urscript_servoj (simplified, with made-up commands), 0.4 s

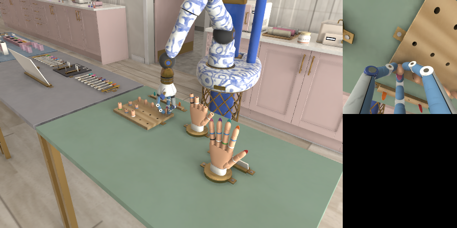R joints 8 44 -22 120 40 23 49, 408 -177 32, 0 -1 -100, -36 -93 1, 12, tips 0 -14 146, 13 7 146, -12 7 146. Torso joints 592. Base. Camera 1420 226 622, -82 -31 -49, -36 93 2
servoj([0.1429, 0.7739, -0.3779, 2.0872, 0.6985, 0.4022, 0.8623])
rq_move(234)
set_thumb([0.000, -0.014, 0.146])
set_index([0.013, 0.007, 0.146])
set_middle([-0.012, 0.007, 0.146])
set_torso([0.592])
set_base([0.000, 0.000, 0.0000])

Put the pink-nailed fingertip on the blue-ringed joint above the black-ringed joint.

servoj([0.0490, 0.6532, -0.4776, 2.1024, 0.6230, 0.5301, 0.9455])
rq_move(254)
set_thumb([0.000, 0.000, 0.138])
set_index([-0.007, -0.004, 0.133])
set_middle([0.006, -0.003, 0.134])
set_base([0.000, 0.000, 0.0001])
